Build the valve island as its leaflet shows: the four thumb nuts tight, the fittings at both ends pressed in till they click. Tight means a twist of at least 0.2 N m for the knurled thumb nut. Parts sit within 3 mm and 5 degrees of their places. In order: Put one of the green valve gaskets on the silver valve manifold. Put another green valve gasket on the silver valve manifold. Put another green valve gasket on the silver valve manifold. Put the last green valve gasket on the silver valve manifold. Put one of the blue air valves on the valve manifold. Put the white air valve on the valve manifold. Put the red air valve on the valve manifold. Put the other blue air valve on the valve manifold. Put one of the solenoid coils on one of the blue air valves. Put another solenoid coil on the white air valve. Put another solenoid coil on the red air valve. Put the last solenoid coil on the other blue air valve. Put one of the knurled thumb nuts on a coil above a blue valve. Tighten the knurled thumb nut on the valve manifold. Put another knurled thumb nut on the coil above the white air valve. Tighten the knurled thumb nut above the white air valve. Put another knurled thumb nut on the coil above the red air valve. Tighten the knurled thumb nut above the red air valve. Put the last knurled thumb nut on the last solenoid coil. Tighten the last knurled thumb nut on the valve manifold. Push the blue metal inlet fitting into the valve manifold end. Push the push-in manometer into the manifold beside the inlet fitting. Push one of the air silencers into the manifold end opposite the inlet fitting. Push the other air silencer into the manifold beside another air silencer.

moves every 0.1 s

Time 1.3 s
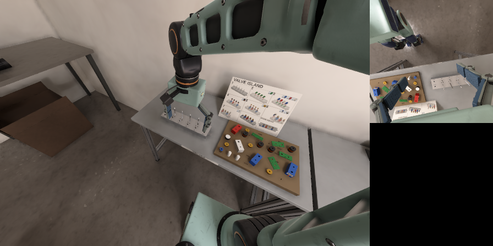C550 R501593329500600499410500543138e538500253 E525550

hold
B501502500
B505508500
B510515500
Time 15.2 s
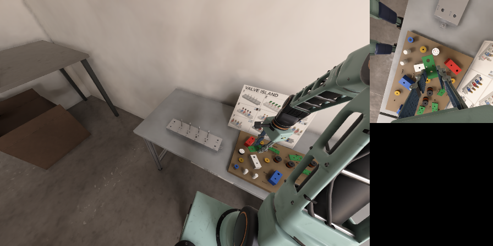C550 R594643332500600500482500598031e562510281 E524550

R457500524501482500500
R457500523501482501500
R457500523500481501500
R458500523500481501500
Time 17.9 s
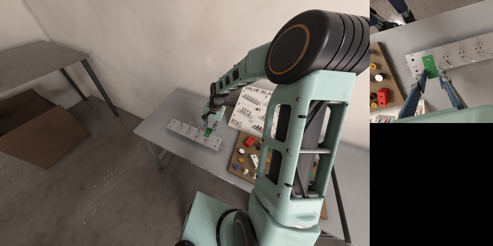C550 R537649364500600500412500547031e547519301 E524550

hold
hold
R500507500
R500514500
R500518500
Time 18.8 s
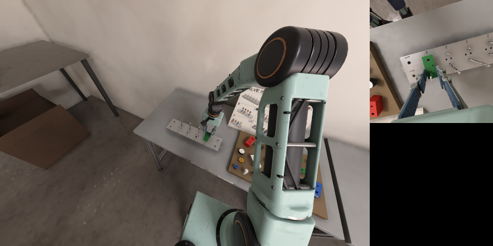C550 R537661364500600499412500547031e546524307 E524550

R499510500
R500510500
R500510500
R500509500
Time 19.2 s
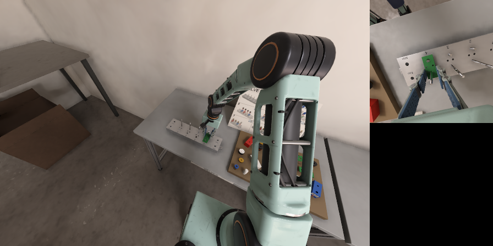C550 R537665364500600500412500547031e546527309 E524550

R500507500
R500504500
hold
hold
R500500500500500500514
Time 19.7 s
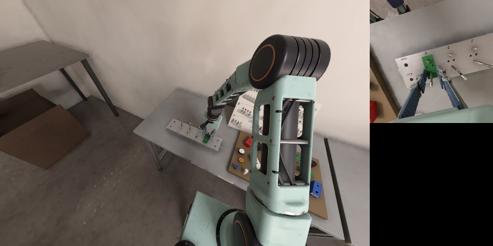C550 R537667364500600500412500547031e546528310 E524550

R500500500500500500510
hold
hold
hold
hold
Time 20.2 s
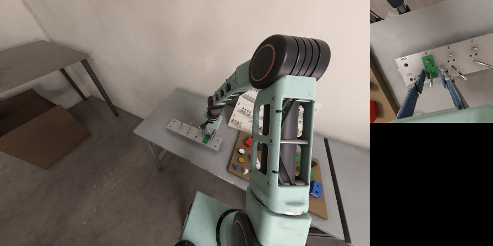C550 R537667364500600500412500547041e546528310 E524550

R500490500
R500478500
R500463500
R501455499
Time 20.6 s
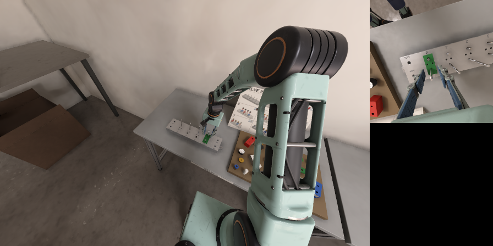C550 R537658364500600500412500547041e546523305 E524550

R507458498500496500500
R516468495500492500500
R527482492500487500500
R534494490500483500500
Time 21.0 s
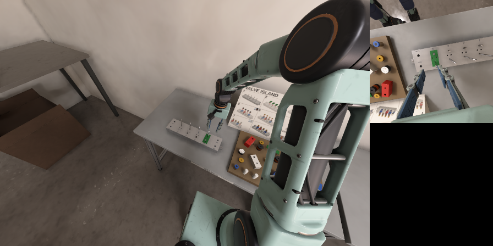C550 R543644362500600501407499537041e550515295 E524550

R537500490499482500500
R538501490500482499500
R538500490500481499500
R537500489500481500500
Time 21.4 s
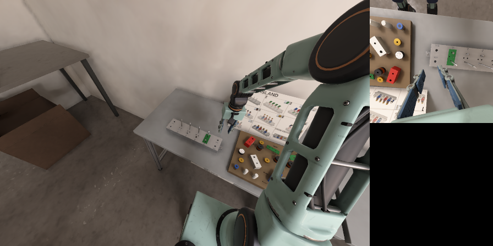C550 R560644357500600501400500509041e558514292 E524550

R538500489500482500500
R538500490500482499500
R538500490500481499500
R538501489500481500500
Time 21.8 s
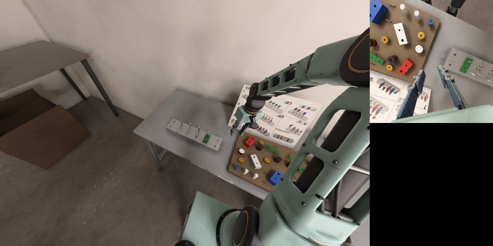C550 R574643353500600501401500485041e567514288 E524550

R537500489501482500500e523502489
R537500490501482500500
R538500489500481500500
R538500489500481500500
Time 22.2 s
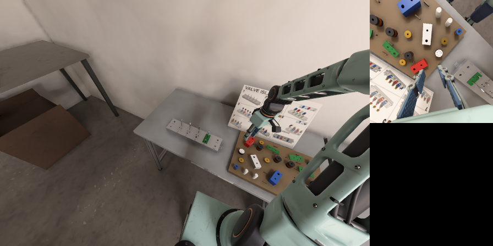C550 R592644348498600501411499455041e577516283 E524550

R537500489500481499500
R538500489500481499500
R538500489500482500500
R538500490501482500500
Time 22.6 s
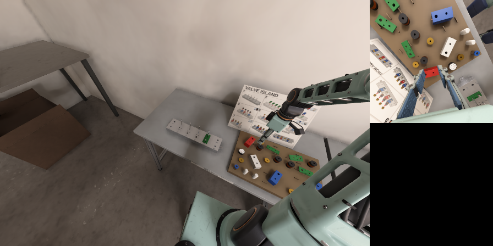C550 R609644343498600501427499431041e585518279 E524550

R538500489501481500500
R537500489500481500500
R538500489500482500500
R537501490500482500500
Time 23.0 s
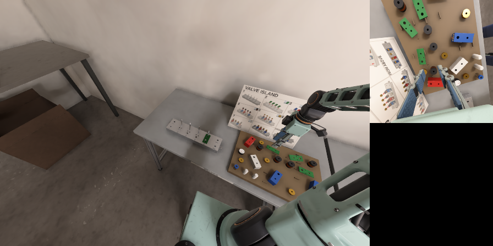C550 R623644339497600501446500416041e594522274 E524550

R539502489500481500500
R540503488500481500500
R543508487500482500500
R544515488500484499500
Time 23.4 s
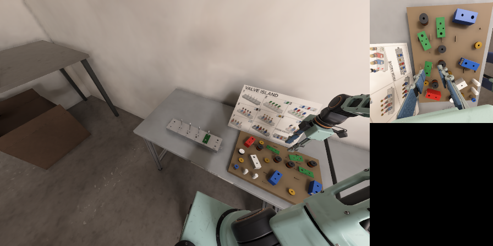C550 R643645334496600500475499403041e605530270 E524550

R539521490500489499500
R530523491500494500500
R520519494
R511513497501500499500
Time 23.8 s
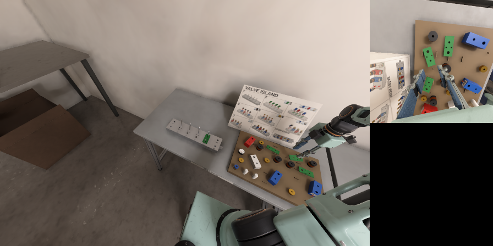C550 R656654330495600500486499401041e613540270 E524550

R505506499
hold
R500500500
hold
hold
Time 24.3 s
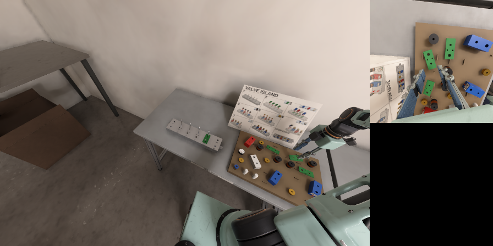C550 R657656330496600501486500401041e613541270 E524550

hold
hold
R499509500499500499500
R498519499
R498524500
